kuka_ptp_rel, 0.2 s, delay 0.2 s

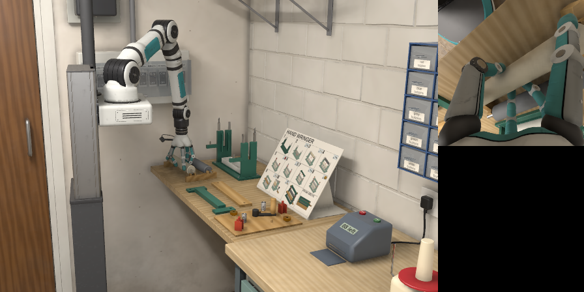R joints -49 58 108 0 14 36, 358 347 892, 0 0 -100, 97 23 0, 42, tips 0 -29 146, 103 -34 138, 16 24 146, -16 24 146, -102 -33 139. Torso joints 906. Base. Camera -77 -2045 1598, 24 94 -25, 97 -25 1

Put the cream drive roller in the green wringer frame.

PTP_REL {A1 -0.01, A2 -0.70, A3 0.35, A4 0.00, A5 0.36, A6 0.01}
GRIP(27.2)
SET_index({index_x -3.7, index_y 1.0, index_z 2.5})
